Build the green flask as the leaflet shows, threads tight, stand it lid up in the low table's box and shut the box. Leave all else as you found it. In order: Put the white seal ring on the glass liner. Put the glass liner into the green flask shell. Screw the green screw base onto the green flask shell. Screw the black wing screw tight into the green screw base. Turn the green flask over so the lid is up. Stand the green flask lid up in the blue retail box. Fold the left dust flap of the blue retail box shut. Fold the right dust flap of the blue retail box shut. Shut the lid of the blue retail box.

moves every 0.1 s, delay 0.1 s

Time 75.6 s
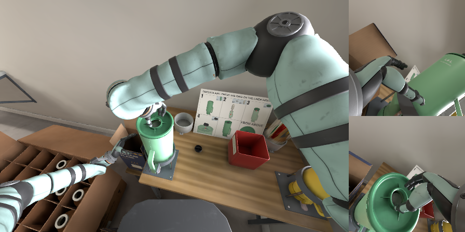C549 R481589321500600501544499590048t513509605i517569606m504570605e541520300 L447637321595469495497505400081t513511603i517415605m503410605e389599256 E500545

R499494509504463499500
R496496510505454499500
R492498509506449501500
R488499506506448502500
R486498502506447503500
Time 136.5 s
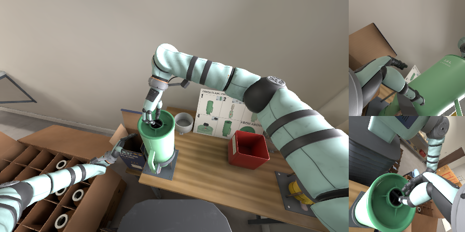C549 R480588318500600500443500418013t512527604i518552605m503552606e555550306 L447637321595469496497505400081t513511603i517415605m503410605e388599256 E500545

R503502498500487500500
R504505498500485500500
R503507498500489500500
R502508498501494500500
R502506499
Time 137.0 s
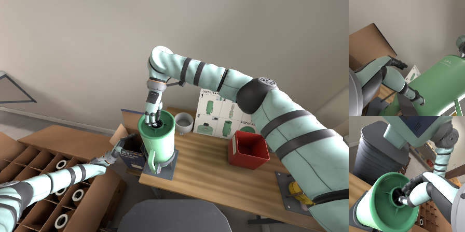C549 R481591318500600500463500407013t512527604i518552605m503552606e550552305 L447637321595469496497505400081t513511603i517415605m503410605e388599256 E500545

R501504499
hold
hold
Rt500502500i500497500m500497500
Rt500504500i500495500m500495500
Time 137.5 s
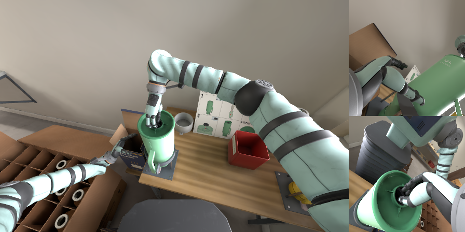C549 R481593318500600501464501407012t512527604i518551606m503551605e549552305 L447637321595469496497505400081t513511603i517415605m503410605e388599256 E500545

Ri500494500m500495500
Rt500504500i500494500m500495500
Rt500505500i500499499m500495500
Rt500506500m500495500
Rt500507500
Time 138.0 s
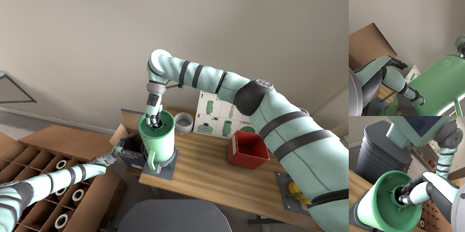C549 R481593318500600501464501407005t512529605i518548606m503545606e549552305 L447637321595469495497505400081t513511603i517415605m503410605e388599256 E500545

Rt500508499m500499499
Rt502517494i499490497m501494497
R502501499499500500500t504530485i498481492m501489494
Rt506538475i498474486m501485491
R501501498t505536476
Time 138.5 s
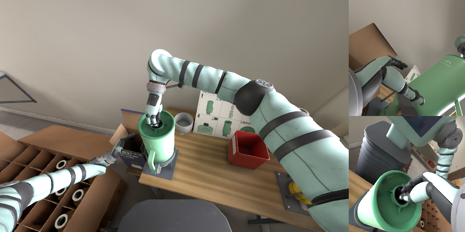C549 R481593318500600500464500407000t514533605i520547605m504544606e549552305 L447637321595469495497505400081t513511603i517415605m503410605e388599256 E500545

Rt504537477i496475486m501485491
Rt504536477i497475486
hold
hold
R501500499500507500500
R501500499500516500500
